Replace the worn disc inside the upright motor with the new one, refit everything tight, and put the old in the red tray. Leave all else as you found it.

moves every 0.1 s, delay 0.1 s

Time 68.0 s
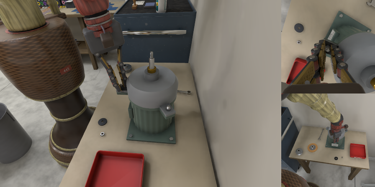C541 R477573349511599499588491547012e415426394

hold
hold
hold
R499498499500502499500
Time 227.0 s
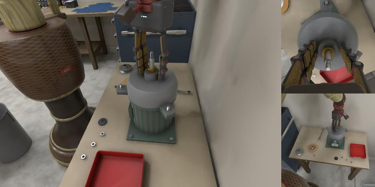C541 R503561346500600500579500439051e431428391

hold
hold
hold
hold
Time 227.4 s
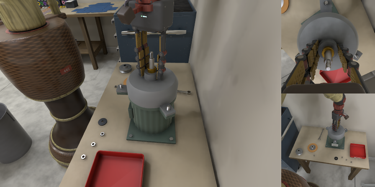C541 R503561346500600500579500439042e431428391

R498498500500500500490
hold
hold
hold
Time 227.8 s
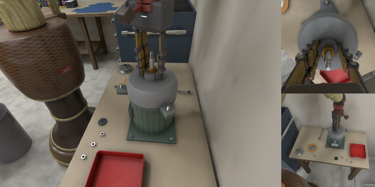C541 R503561346500600500579500439042e431428391

hold
hold
R498491500
R498482500
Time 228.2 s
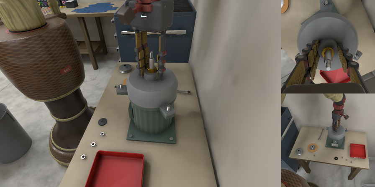C541 R503561346500600500579500439042e431428391

R499468500
R499458500
R498451500
R498450500
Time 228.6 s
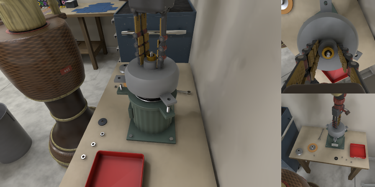C541 R503549346500600500579500439042e428423394

R498451500
R499453500
R501458502
R502467507
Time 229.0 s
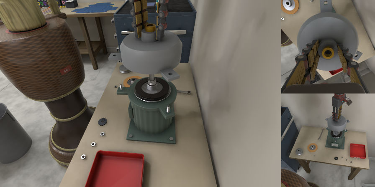C541 R503530346500600500579500439042e422416397

R507477519
R511484532
R515490544
R517493550
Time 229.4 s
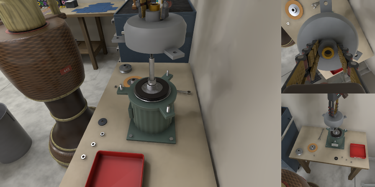C541 R507522356500600500579500439042e420413402

R517499550
R516507547
R513521541
R511533535
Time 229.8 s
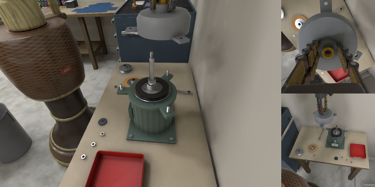C541 R514524376500600499579500439042e423412411

R510540531
R510542529
R509543529
R509542530
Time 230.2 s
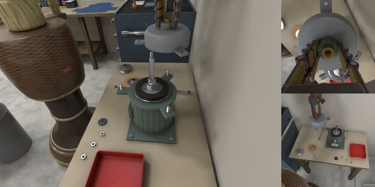C541 R520542389500600500579500439042e431417414

R509542530
R510542530
R510543530
R510542530
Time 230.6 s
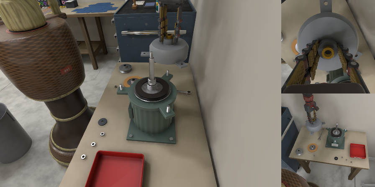C541 R524561402499600500579500439042e440426418

R509542529
R509542529
R510542528
R509542526
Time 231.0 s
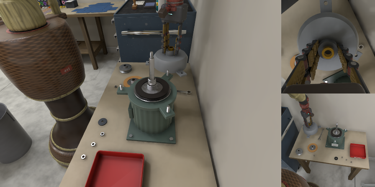C541 R529580415499600500579500439042e450437423

R505538518
R502532509
R499521502
R499511499
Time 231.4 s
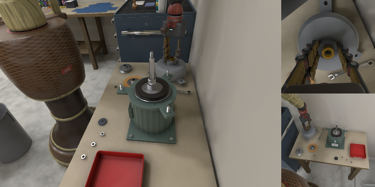C541 R531596422499600500579500439042e458449427

R499502499
R499499500
hold
hold
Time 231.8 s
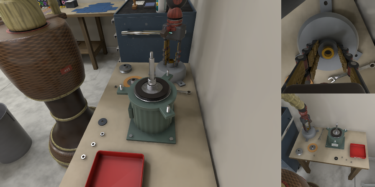C541 R531598422500600500579500439042e459452427

R499497500
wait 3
R498496500
hold
hold
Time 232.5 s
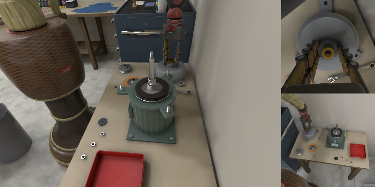C541 R531598422500600500579500439042e459452427

hold
hold
R499498499500500500516
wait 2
R499498500
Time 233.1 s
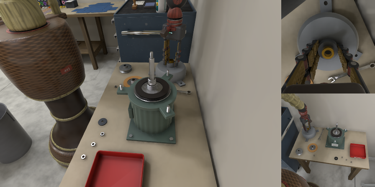C541 R531598422500600500579500439042e459452427

hold
hold
hold
hold
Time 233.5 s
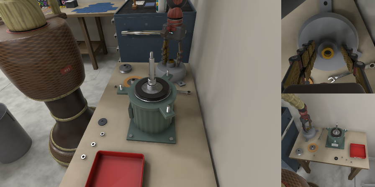C541 R531598422500600500579500439058e459452427

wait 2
R498491499
R498482499
R498472496
R495469491500500500487
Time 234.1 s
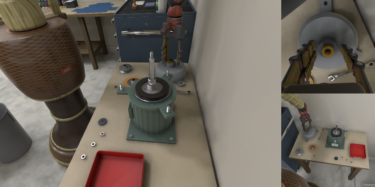C541 R531595422500600500579500439058e458450427

R491468478
R486470466
R483469456
R481467452500500500500
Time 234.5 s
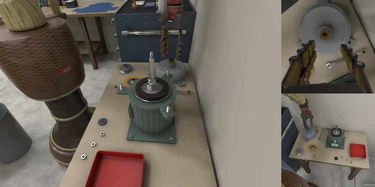C541 R528583413500600500579500439058e452441423

R481465451
R481465451
R481465451
R480465451
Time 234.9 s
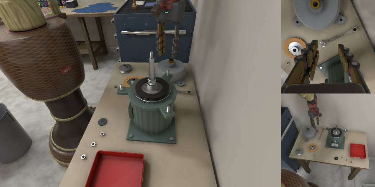C541 R521570393501600501579500439045e443431413

R481465450
R481465450
R480465450
R480465451
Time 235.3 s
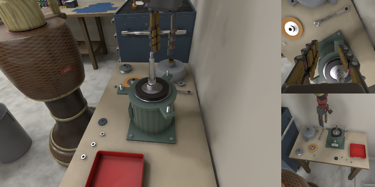C541 R513556373500600501579500439045e434424405

R481467454
R484470457
R487478465
R490489474
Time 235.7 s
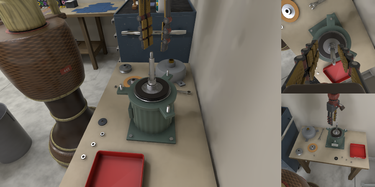C541 R505541351501600501579500439045e425419397

R493501485
R496508493
R498508498
hold
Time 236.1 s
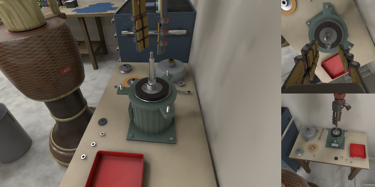C541 R503542346500600501579500439045e425420395

hold
hold
R498505500
R498514500
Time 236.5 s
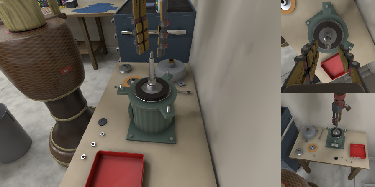C541 R503543346500600500579500439045e426421395

R498525500
R499530499
R498533500
R498534500
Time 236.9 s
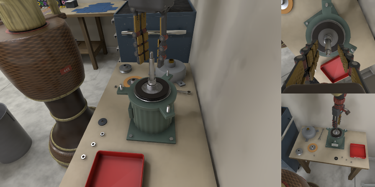C541 R503552346500600500579500439045e429425393

R498533500
R499530500
R499523500
R499514500
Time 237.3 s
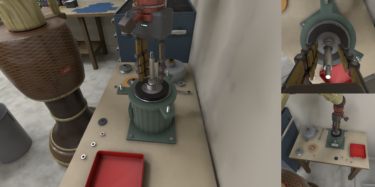C541 R503567346500600500579501439045e433431390

R498506500
hold
hold
R499498500500500500480
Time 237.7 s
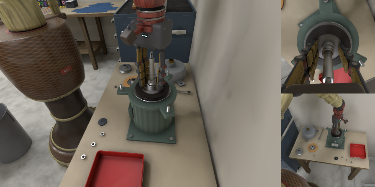C541 R503571346500600500579500439045e434434389

hold
hold
hold
hold
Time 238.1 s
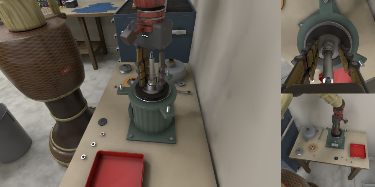C541 R503571346500600500579500439045e435434389

hold
hold
hold
hold
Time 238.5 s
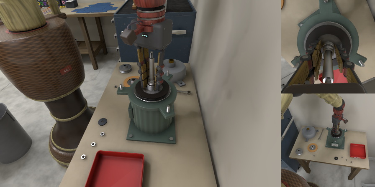C541 R503571346500600500579500439030e435434389

R498498500500500499492
hold
R498498500500500500504
hold
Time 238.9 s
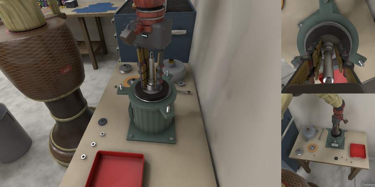C541 R503571346500600500579500439029e434433389

hold
hold
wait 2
R498490499
R498481499
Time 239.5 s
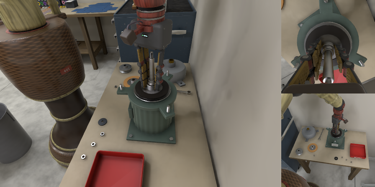C541 R503571346500600500579500439029e434434389

R498467499
R498458500
R498451500
R498450500
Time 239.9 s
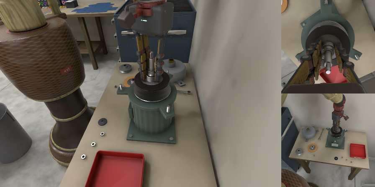C541 R503561346500600500579500439029e431428392

R498450499
R496454500
R490464505
R483476512
